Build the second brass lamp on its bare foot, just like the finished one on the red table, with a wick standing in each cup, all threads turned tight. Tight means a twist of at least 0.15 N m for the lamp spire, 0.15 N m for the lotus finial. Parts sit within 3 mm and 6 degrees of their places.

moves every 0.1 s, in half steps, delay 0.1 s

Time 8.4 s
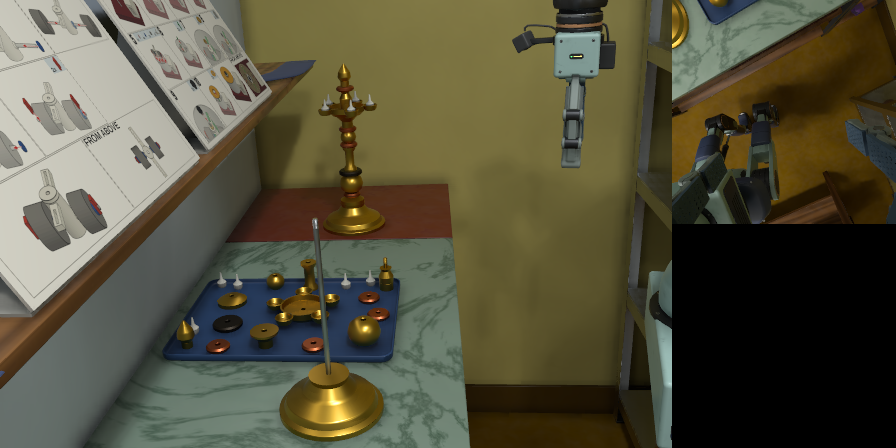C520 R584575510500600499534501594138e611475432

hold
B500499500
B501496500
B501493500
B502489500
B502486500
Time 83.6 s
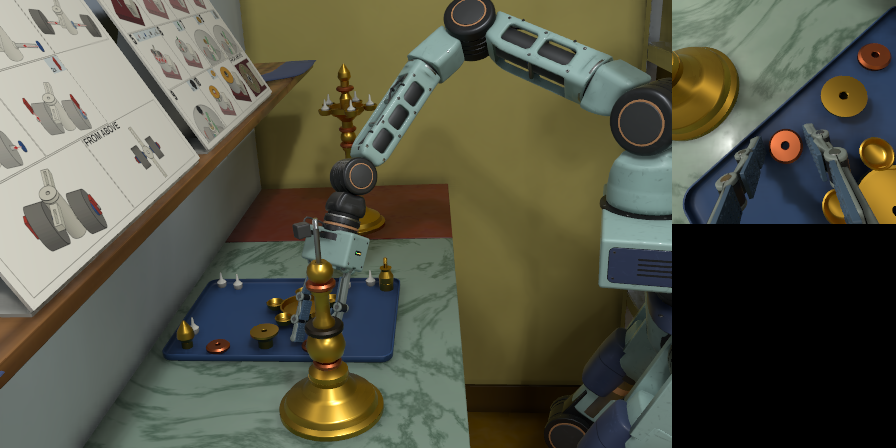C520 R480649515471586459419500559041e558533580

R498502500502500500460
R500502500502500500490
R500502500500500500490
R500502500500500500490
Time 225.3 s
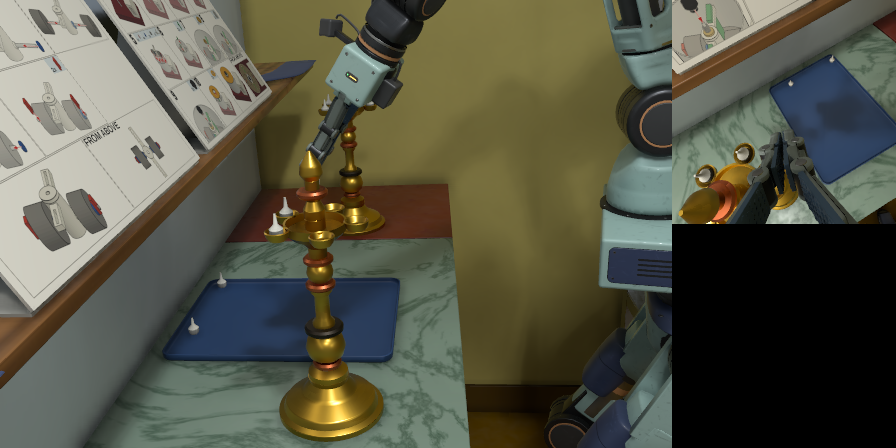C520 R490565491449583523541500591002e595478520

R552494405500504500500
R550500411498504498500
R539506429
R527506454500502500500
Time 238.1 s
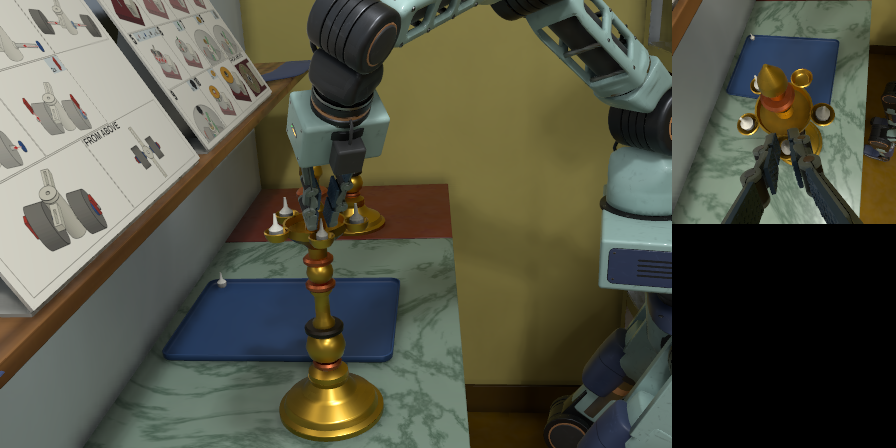C520 R489572458482583553595500532019e559508487

hold
hold
R504476500500502500500
R512450500498506500500
R536430499496516498500
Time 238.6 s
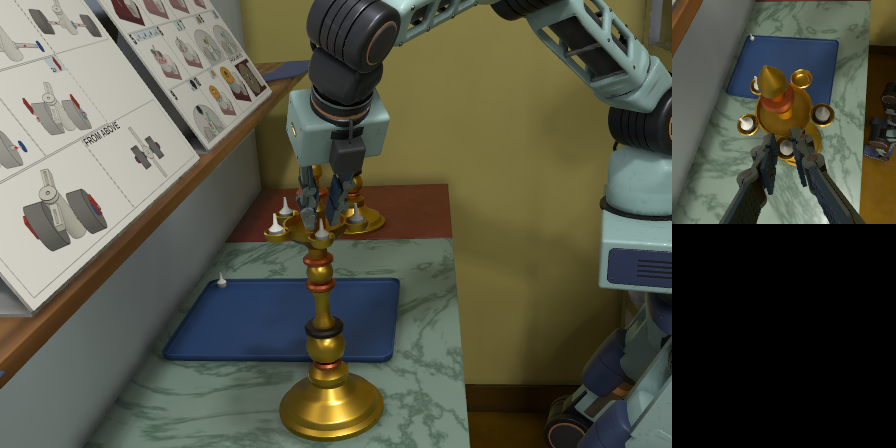C520 R490569458483583553595500531019e560507487

R556426503494526498500
R554442527496524498500
R539464557498514500500
R509498582502500500500e523450566
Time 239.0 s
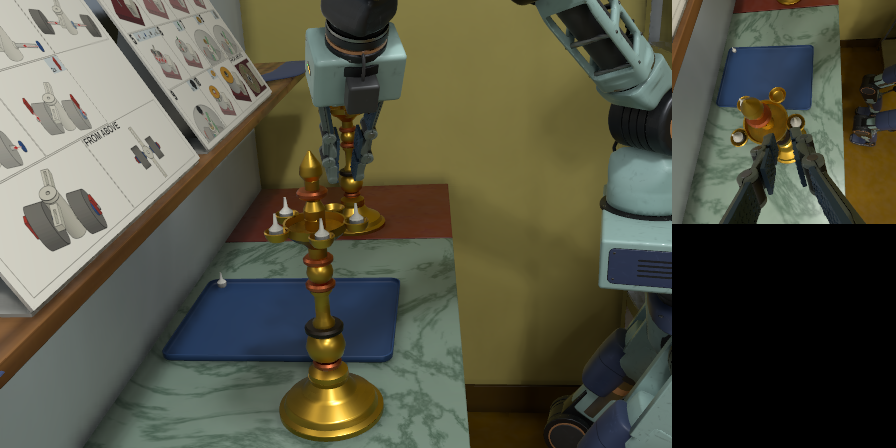C520 R500556461491585552599500516019e566499492

R486526592504488500500e517460568
R472542595506482500500
R472544595506480500500
R472542593504480500500
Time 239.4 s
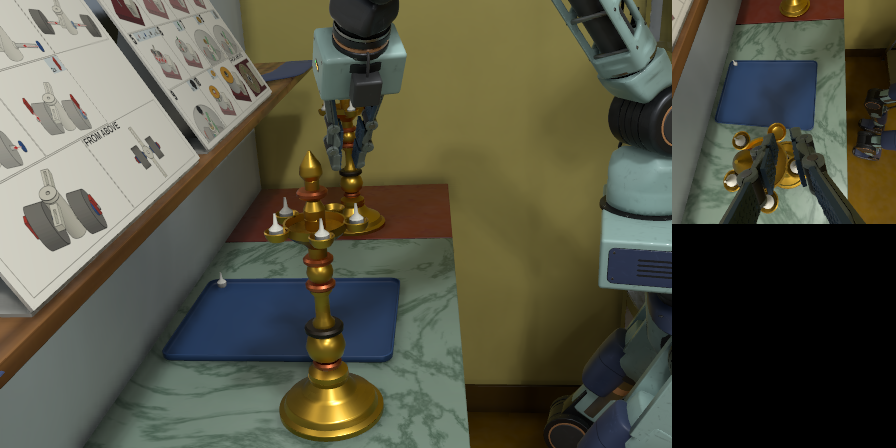C520 R497561482486583554597500525019e570491506

R472540595504480502503
R472542597504480502503
R472542595504480502500
R472544597504480502500
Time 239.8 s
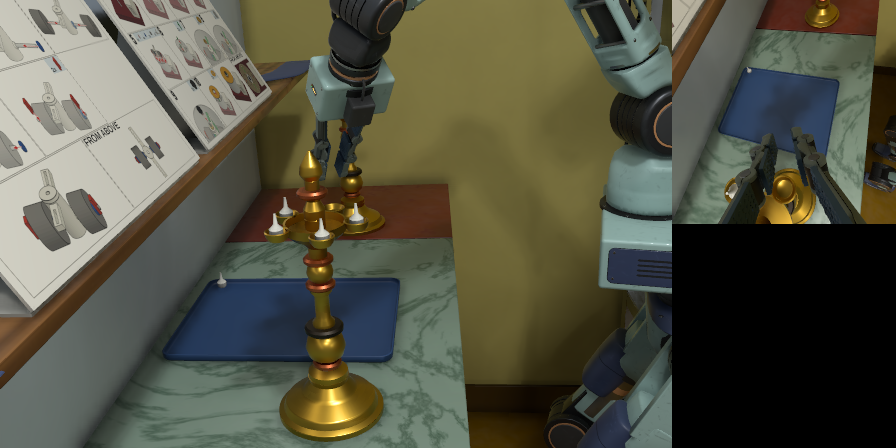C520 R491571502477581553592500539022e575487515

R472540593504482504500
R472540593504482504500
R472542595504480502500
R472544597504480502500
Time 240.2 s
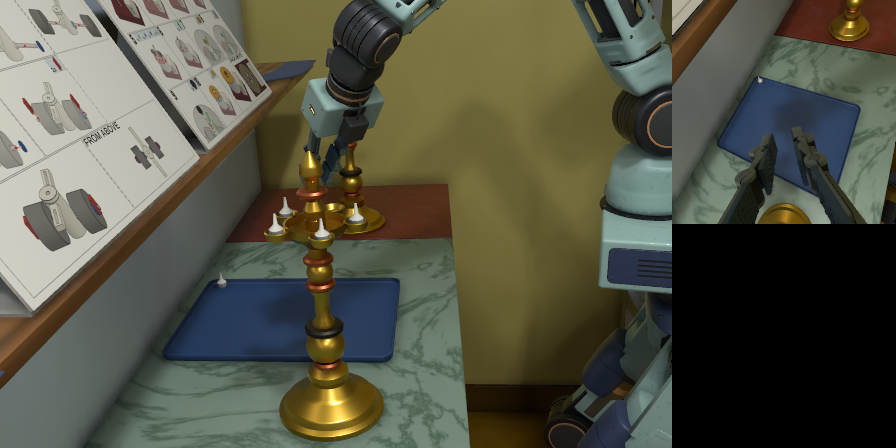C520 R485580523468579552586500552022e578485521

R472540593504480504500
R472542595504480504500e495504536
R470544593504482504500
R464548591504482504500
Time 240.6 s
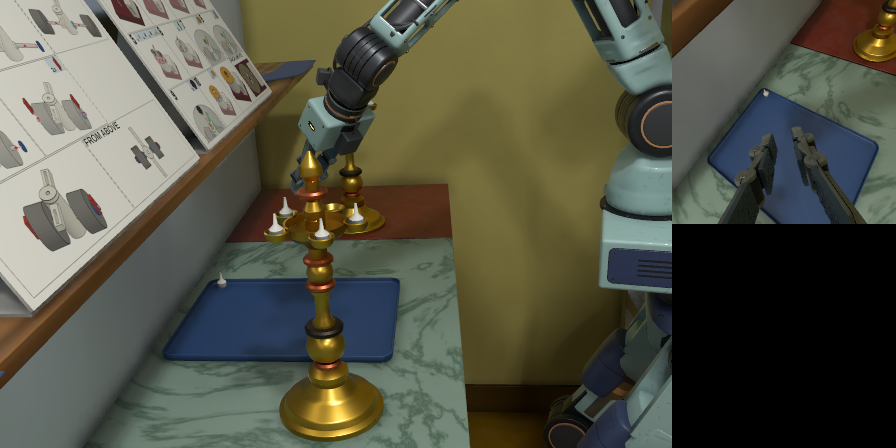C520 R479590544459577549577500564022e577486529

R459548583504482504500
R453552579504482504500
R445556573502484504500
R437560569502486504500
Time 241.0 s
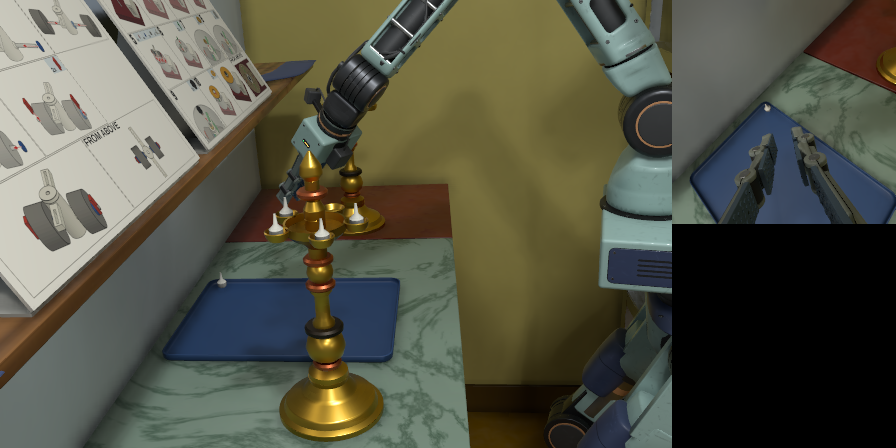C520 R468603564451575544567500574022e568492536

R433560559502486504500
R429562553502488504500
R425562543502490504500
R417564533502492504500e437578531
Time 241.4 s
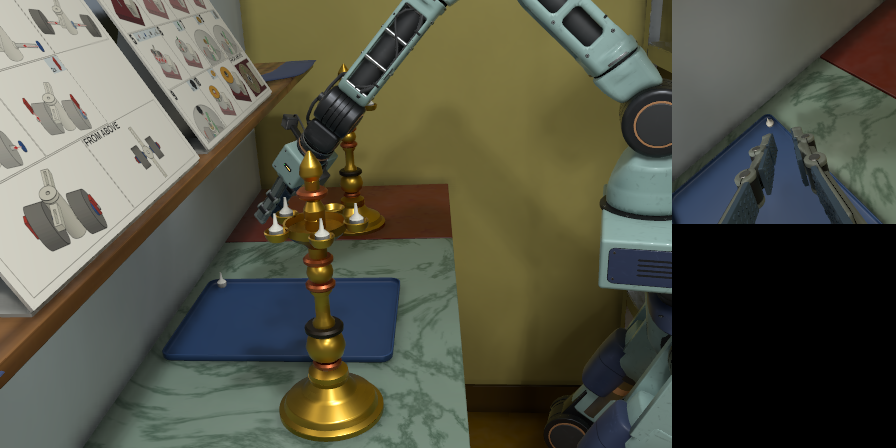C520 R456615575446574541560500580022e555505543

R414562526502492504503
R416560519
R420556513502496504500
R438542507
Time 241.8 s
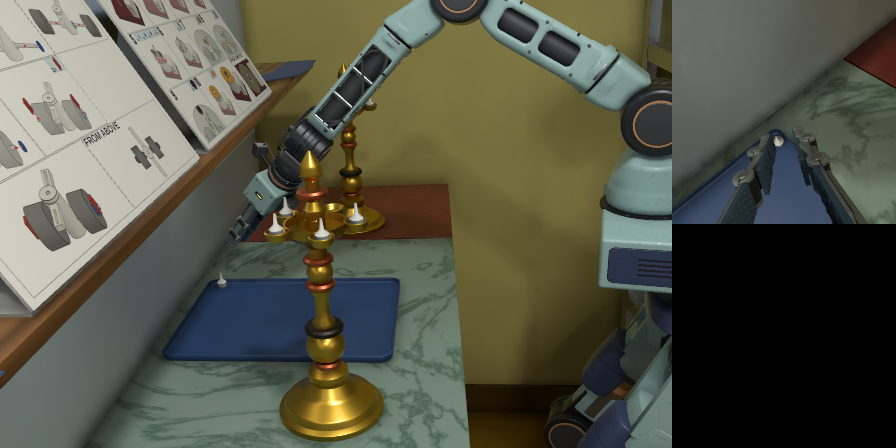C520 R438629580444573539556500583025e543523548

R456528503500498502500
R476512500
hold
hold
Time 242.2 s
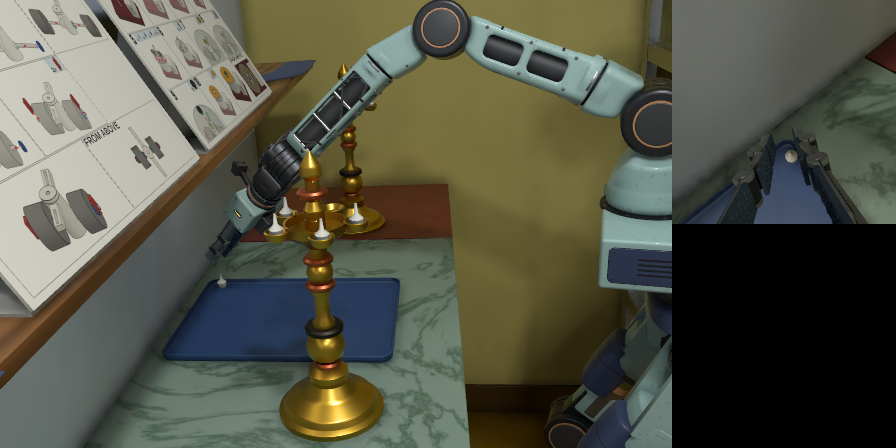C520 R431634581443573538555500583025e540530549

hold
R496520500
R496540500
R498548500
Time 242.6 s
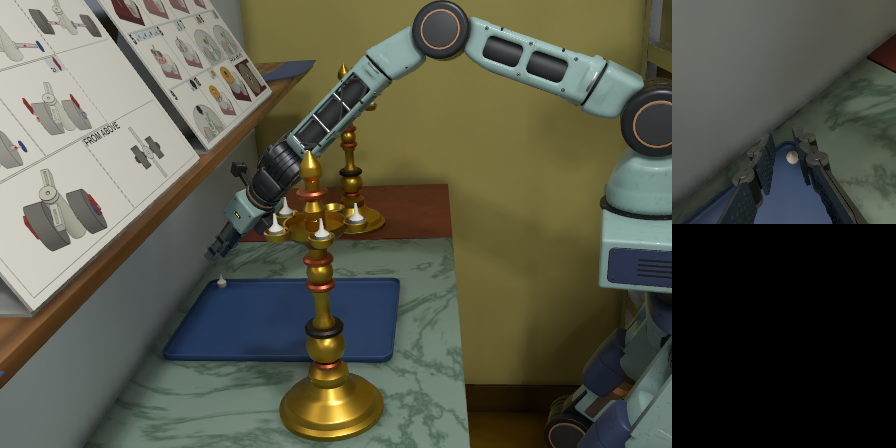C520 R430637581442572538555500583025e539533548

R498536502
R500526500
R500518500
hold
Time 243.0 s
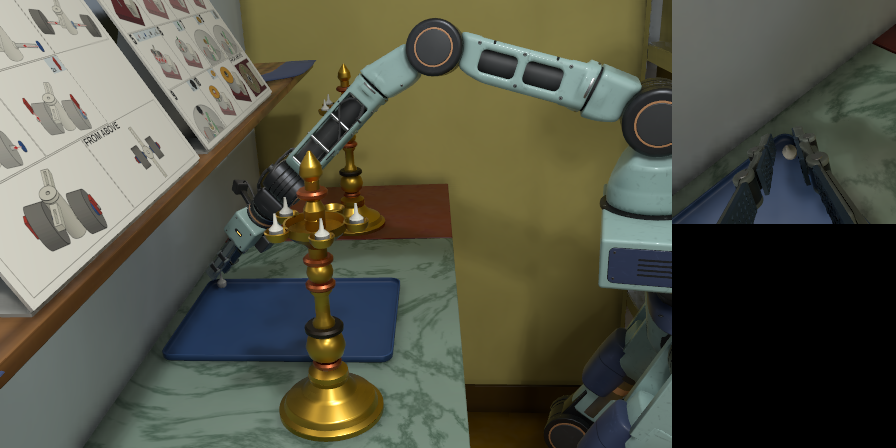C520 R430644581442572538555500583025e537537547

hold
hold
R500500500500500500482
hold
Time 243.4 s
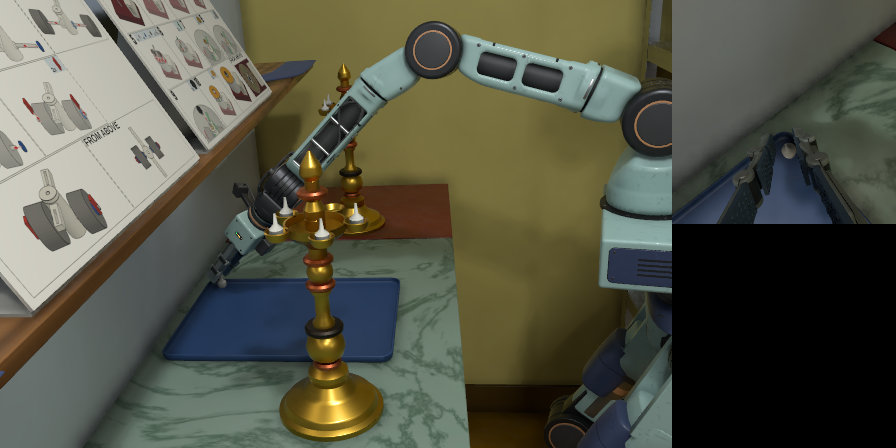C520 R430645581442572538555500583025e537537547

hold
hold
hold
hold
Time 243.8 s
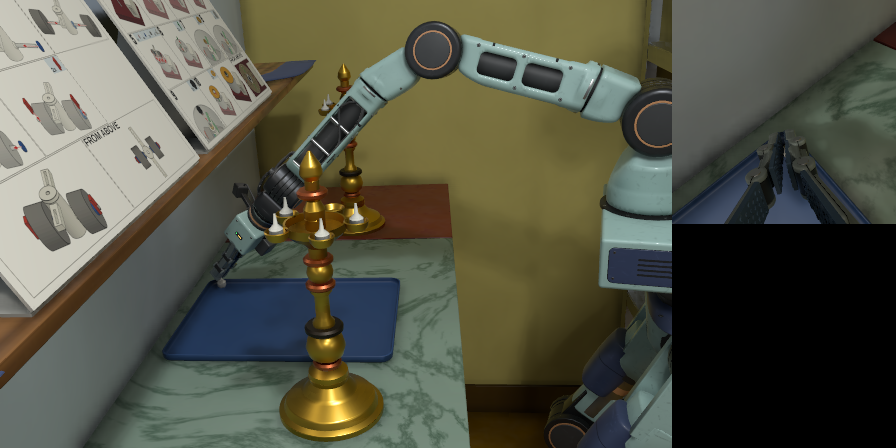C520 R430645581442572538555500583005e537537547

R500500500500500500497
hold
hold
hold
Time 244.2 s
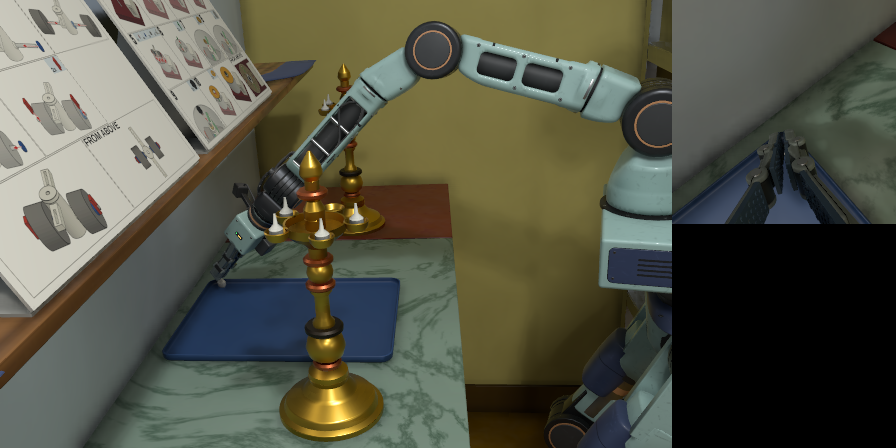C520 R430645581442572538555500583003e537537547

hold
R508476494
R520452488
R541436471e530424487
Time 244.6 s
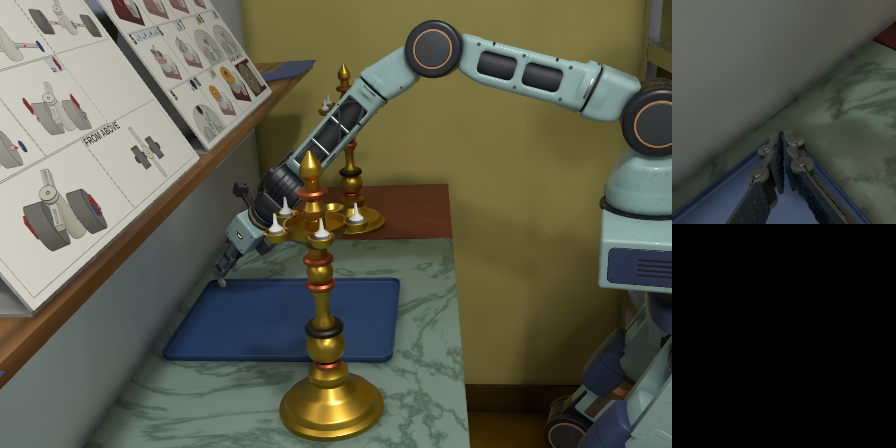C520 R431641580442572538555500583002e539532546

R561430459500500500500e542408481
R569426451
R569426451500498500500
R563426445500494498500
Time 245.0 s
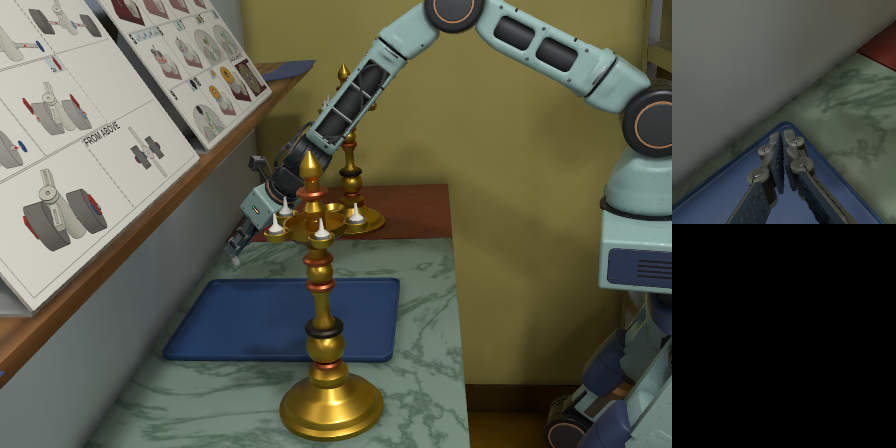C520 R444626572441572538555501584002e549512541

R555424439500488498500
R541424429500478498500
R527430426500470498500
R509440426500464498500
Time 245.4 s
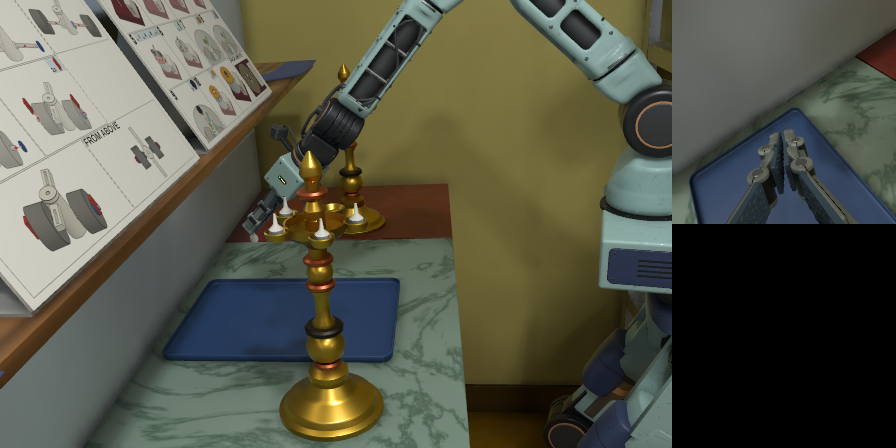C520 R454609558437572530544500590002e563496537

R499450430500462500500
R495456432500462500500
R499460434500462498500e526480502
R501458434500462500500e531486539
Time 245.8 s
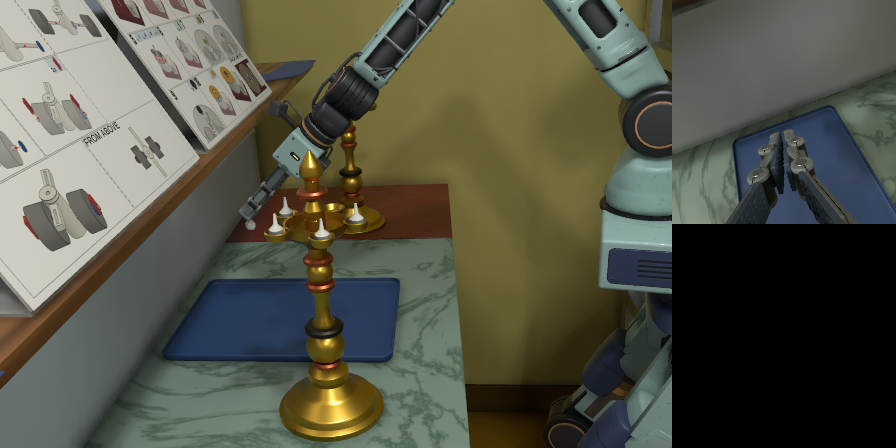C520 R454598543432572512518500598002e570491535

R505454434500462500500e533496575
R511454436500462500500
R515454432500460500500
R521454434500460500500
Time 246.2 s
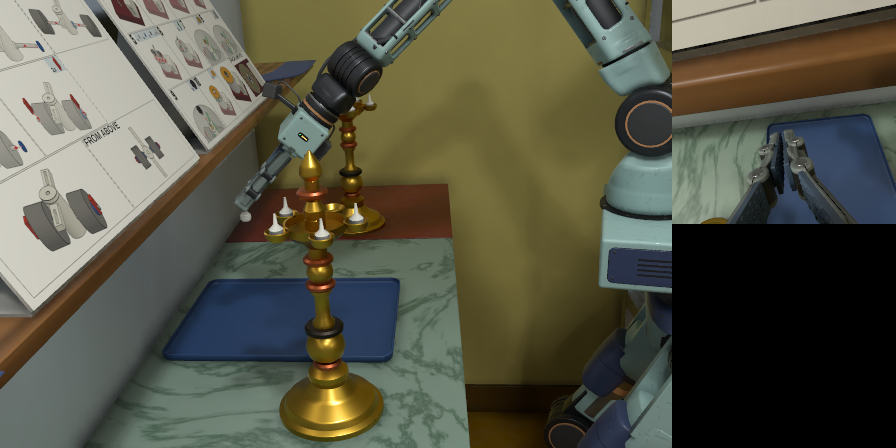C520 R456589528431572493489500599002e577491552

R525452436500460500500
R529452437500460502500
R531454439498460502500
R537456439498460500500
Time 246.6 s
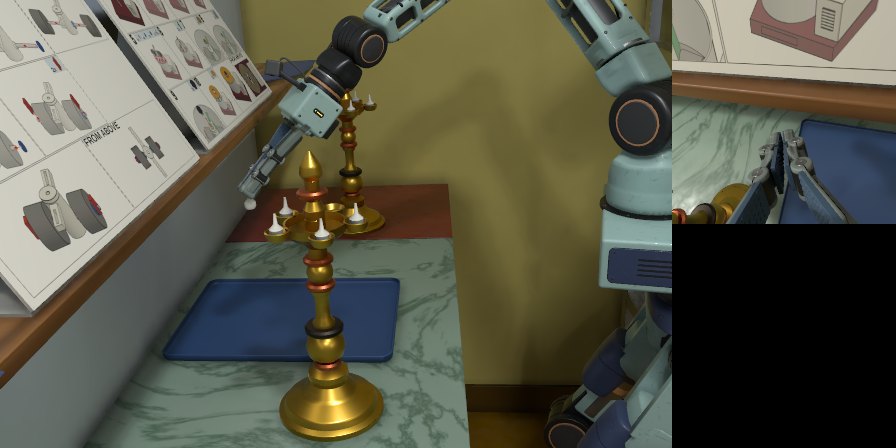C520 R462579514436572473461499592002e581498569

R541456443500460500500e499554568
R547458443500460500500e495554558
R551464445500460498500e493550546
R557472449500462498500e491548540
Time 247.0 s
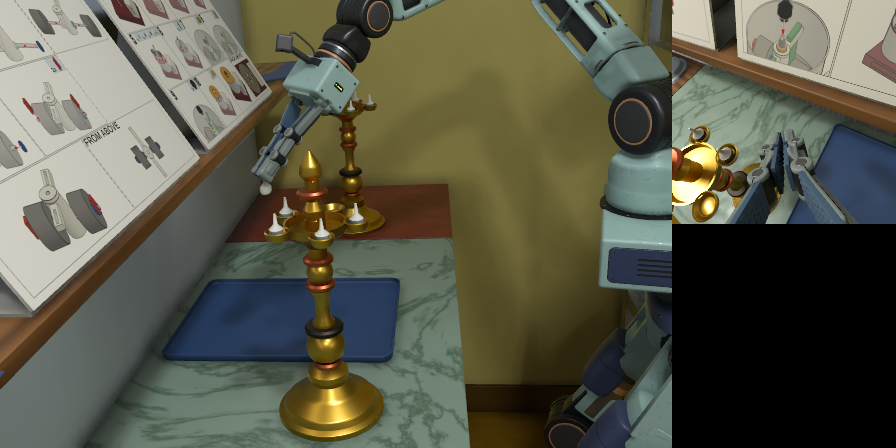C520 R471569501446572456436500577002e581508581

R563480451500462500500e491546536
R567492457500462500500e491546532
R569502461500462498500e491544528
R559506469500470498500
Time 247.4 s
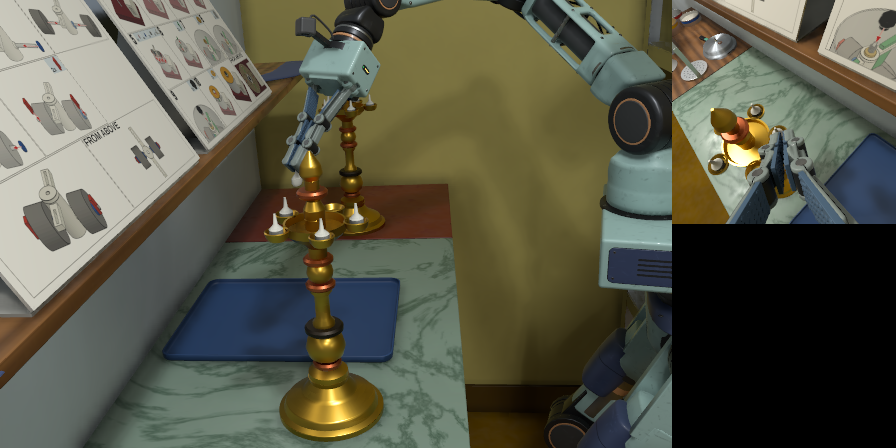C520 R485565490461572443417499556002e580516588

R542506479498480500500
R524506488500488500500
hold
hold
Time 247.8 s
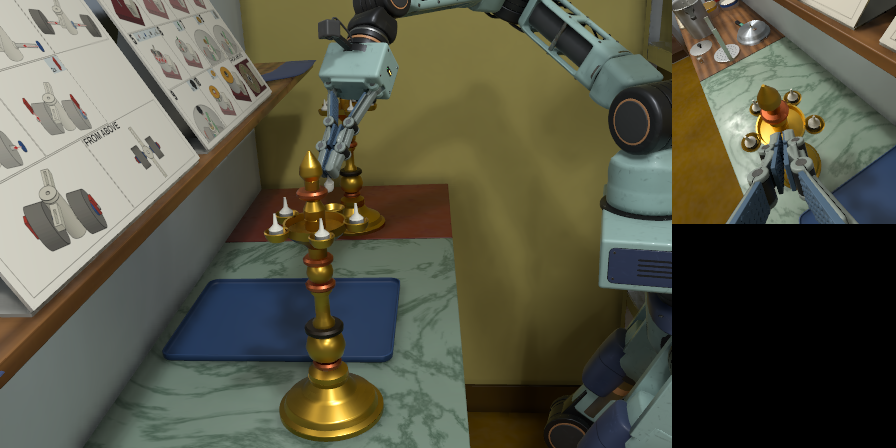C520 R493566486469572438410499544002e580519589

hold
R502516498498500498500
R504532494
R502534496500500500500
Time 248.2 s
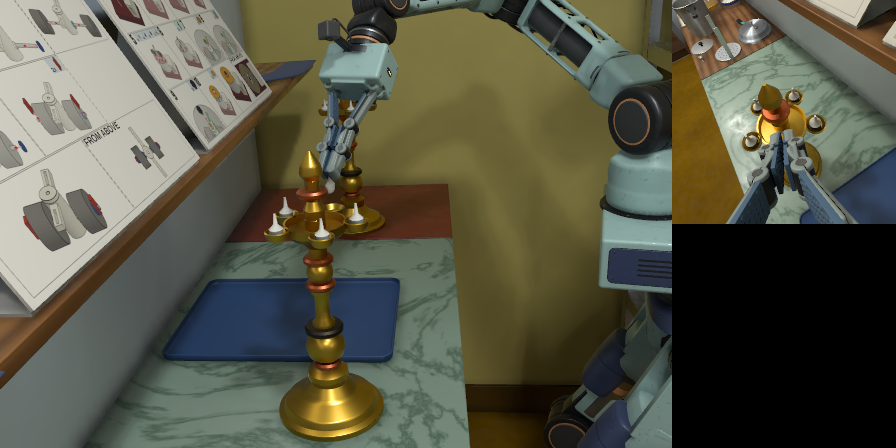C520 R493568486470572437410501544002e579520590

R502528498
R500518500
R500512500500500500513
R500506500
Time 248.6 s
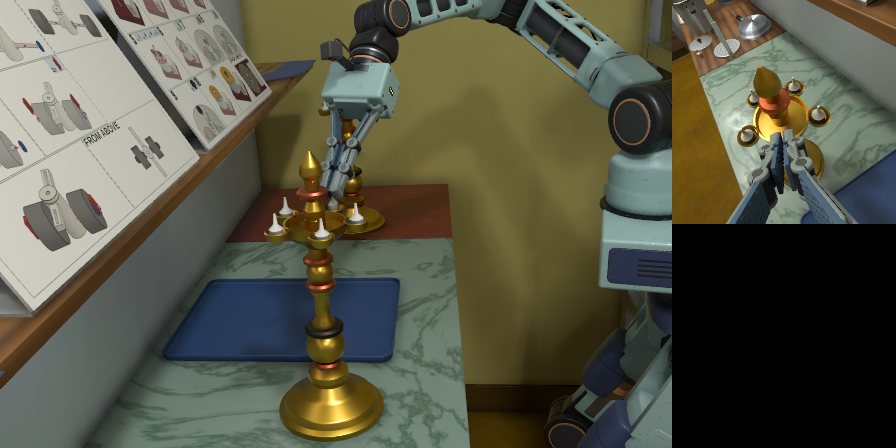C520 R493574485469572437410500544004e579521590

hold
hold
hold
hold
R504478508500500500504
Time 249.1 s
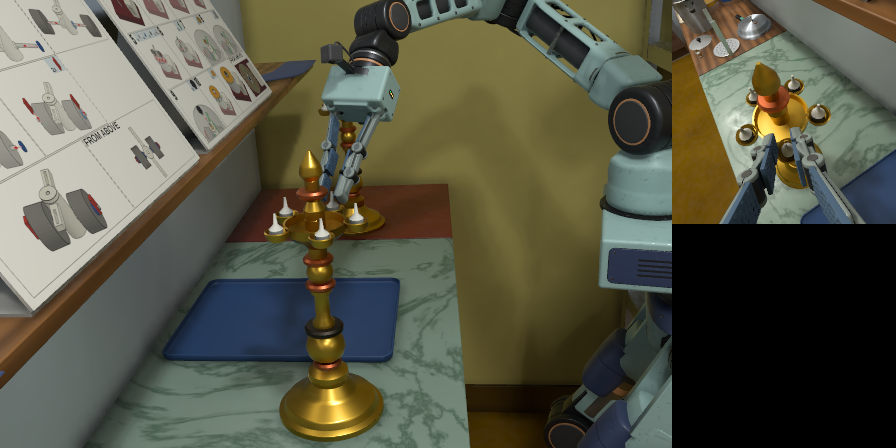C520 R494574485469572437410500544019e579521590

R510460520500502500523
R529468551500504500500e550500527
R545484579500506500530e579512545
R556492591500508500500e593518548
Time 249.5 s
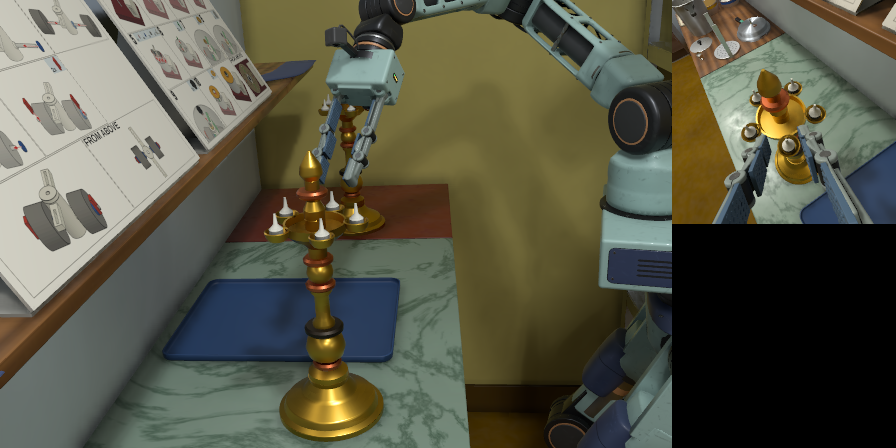C520 R498568493468572438411500546044e590521595

R557494583500508500522e593520540
R547496563500506498500e575516529
R535496541500504498500e550512517
R516500520
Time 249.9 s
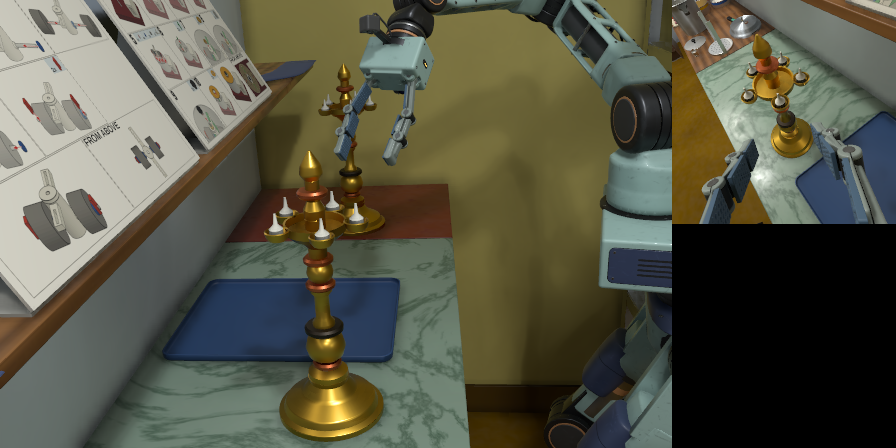C520 R509566509464572440414500551070e606524602

hold
hold
hold
R502500500
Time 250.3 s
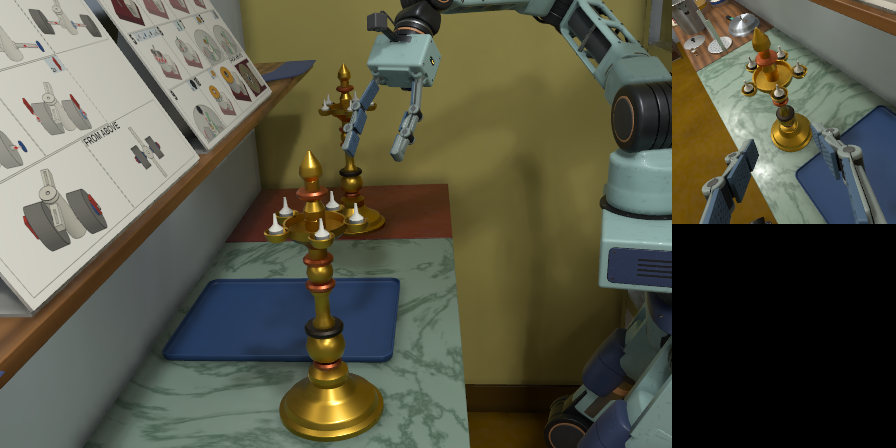C520 R510567510464572440414500551070e607525602

hold
hold
hold
hold
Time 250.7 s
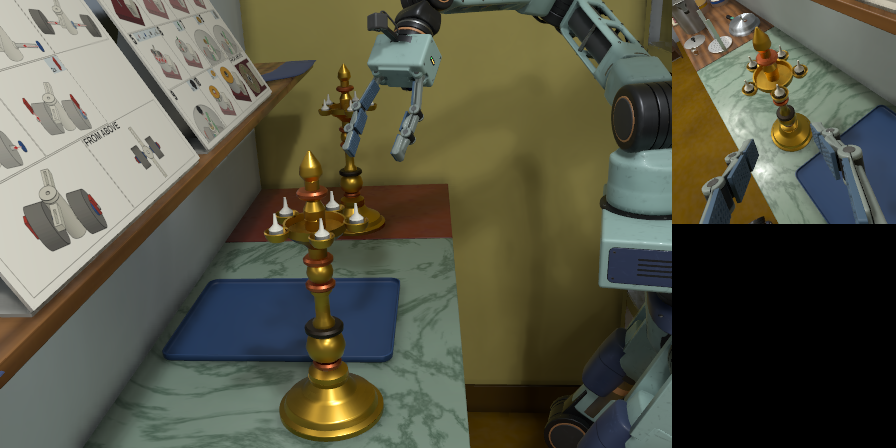C520 R510567510465572440414500551070e607525602

hold
hold
hold
hold
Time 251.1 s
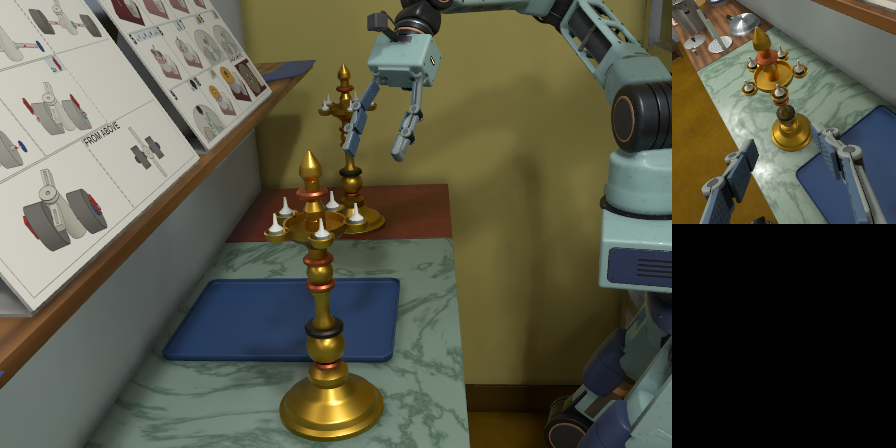C520 R510567510465572440414500551070e607525602

done
